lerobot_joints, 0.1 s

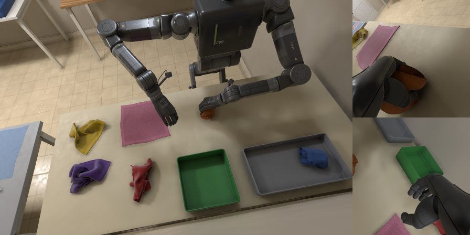R joints 52 97 -64 127 85 -40 1, 346 -349 163, 0 0 -100, 86 51 0, 41, tips 15 19 125, 21 75 126, 4 75 125, -13 76 121, -28 77 109. L joints 60 11 -92 99 78 -55 -33, 255 -123 17, 0 1 -100, 44 90 1, 19, tips 16 -37 120, 21 -68 124, 4 -74 124, -13 -77 122, -28 -78 109. Torso joints 326. Base. Camera 787 -311 910, -50 -1 -87, 15 98 -10
{"right_j1.pos": 52.3, "right_j2.pos": 97.2, "right_j3.pos": -64.1, "right_j4.pos": 127.4, "right_j5.pos": 84.8, "right_j6.pos": -40.2, "right_j7.pos": 1.5, "right_grip.pos": 43, "right_thumb_x.pos": 14.8, "right_thumb_y.pos": 19.0, "right_thumb_z.pos": 124.6, "right_index_x.pos": 20.9, "right_index_y.pos": 75.0, "right_index_z.pos": 125.5, "right_middle_x.pos": 4.1, "right_middle_y.pos": 75.2, "right_middle_z.pos": 125.3, "right_ring_x.pos": -12.8, "right_ring_y.pos": 75.9, "right_ring_z.pos": 121.5, "right_little_x.pos": -27.7, "right_little_y.pos": 77.2, "right_little_z.pos": 109.2, "left_j1.pos": 59.9, "left_j2.pos": 11.1, "left_j3.pos": -91.8, "left_j4.pos": 99.2, "left_j5.pos": 77.6, "left_j6.pos": -55.3, "left_j7.pos": -33.4, "left_grip.pos": 20, "left_thumb_x.pos": 16.5, "left_thumb_y.pos": -37.1, "left_thumb_z.pos": 120.3, "left_index_x.pos": 20.7, "left_index_y.pos": -68.0, "left_index_z.pos": 124.2, "left_middle_x.pos": 3.9, "left_middle_y.pos": -73.8, "left_middle_z.pos": 123.9, "left_ring_x.pos": -12.5, "left_ring_y.pos": -76.7, "left_ring_z.pos": 121.9, "left_little_x.pos": -27.7, "left_little_y.pos": -77.8, "left_little_z.pos": 109.0, "t1.pos": 325.6, "forward.pos": 0.0, "left.pos": 0.0, "turn_left.pos": 0.0}

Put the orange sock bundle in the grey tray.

{"right_j1.pos": 52.3, "right_j2.pos": 97.2, "right_j3.pos": -64.1, "right_j4.pos": 127.4, "right_j5.pos": 84.8, "right_j6.pos": -40.2, "right_j7.pos": 1.5, "right_grip.pos": 43, "right_thumb_x.pos": 14.9, "right_thumb_y.pos": 18.8, "right_thumb_z.pos": 124.6, "right_index_x.pos": 20.9, "right_index_y.pos": 75.2, "right_index_z.pos": 125.5, "right_middle_x.pos": 4.1, "right_middle_y.pos": 75.2, "right_middle_z.pos": 125.3, "right_ring_x.pos": -12.7, "right_ring_y.pos": 75.6, "right_ring_z.pos": 121.4, "right_little_x.pos": -27.6, "right_little_y.pos": 77.4, "right_little_z.pos": 109.1, "left_j1.pos": 59.9, "left_j2.pos": 11.1, "left_j3.pos": -91.8, "left_j4.pos": 99.2, "left_j5.pos": 77.6, "left_j6.pos": -55.3, "left_j7.pos": -33.4, "left_grip.pos": 20, "left_thumb_x.pos": 15.5, "left_thumb_y.pos": -32.3, "left_thumb_z.pos": 122.3, "left_index_x.pos": 20.6, "left_index_y.pos": -65.8, "left_index_z.pos": 123.6, "left_middle_x.pos": 3.9, "left_middle_y.pos": -69.6, "left_middle_z.pos": 124.4, "left_ring_x.pos": -12.5, "left_ring_y.pos": -66.7, "left_ring_z.pos": 121.9, "left_little_x.pos": -27.7, "left_little_y.pos": -68.3, "left_little_z.pos": 109.0, "t1.pos": 325.6, "forward.pos": -0.2, "left.pos": 0.0, "turn_left.pos": 0.0}
